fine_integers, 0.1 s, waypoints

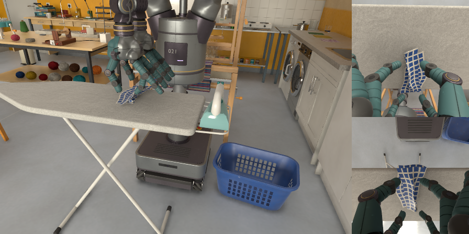R 513 -106 951, 1 0 -100, 0 100 0, 63, tips 0 -47 232, 37 164 207, 0 44 235, -37 164 207. L 690 -97 951, 0 0 -100, 1 -100 0, 60, tips 0 46 232, 37 -164 207, 0 -43 235, -37 -165 206. Camera 1642 345 1340, -87 -19 -46, -23 97 3
51319,-10623,95108,-24,31325,-14,6267,0,-4700,23165,3685,16376,20673,0,4397,23464,-3685,16408,20680,69002,-9674,95126,-31382,-155,-22,6042,0,4620,23186,3685,-16433,20657,0,-4252,23478,-3685,-16460,20603

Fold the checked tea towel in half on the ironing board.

51320,-10692,97157,116,31473,-39,6090,0,-4619,23137,3685,16413,20640,0,4289,23516,-3685,16397,20691,69006,-9750,97350,-31358,-149,71,5976,0,4653,23174,3685,-16349,20710,0,-4228,23469,-3685,-16471,20592
